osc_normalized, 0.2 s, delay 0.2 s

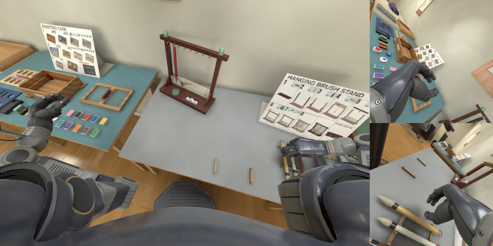R 297 -511 79, 9 14 -99, 23 96 16, 22, tips 15 28 125, 24 65 126, 7 65 126, -10 40 66, -21 39 59. L 439 481 320, 89 -46 -4, -46 -89 -1, 22, tips 15 -28 125, 24 -65 125, 6 -65 126, -10 -40 66, -22 -39 60. Base. Head 0 57. Camera 101 -1 675, 54 0 -84, 0 -100 0

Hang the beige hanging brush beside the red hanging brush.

[-0.002, -0.009, -0.002, 0.001, 0.001, -0.005, 0.55, 0.000, 0.000, 0.000, 0.000, 0.000, 0.000, 0.000, 0.000, 0.000, 0.000, 0.000, 0.000, 0.000, 0.000, 0.000, 0.000, 0.000, 0.000, 0.000, 0.000, 0.000, 0.54, 0.000, 0.000, 0.000, 0.000, 0.000, 0.000, 0.000, 0.000, 0.000, 0.000, 0.000, 0.000, 0.000, 0.000, 0.000, 0.000, 0.000, 0.000, 0.000, 0.000]
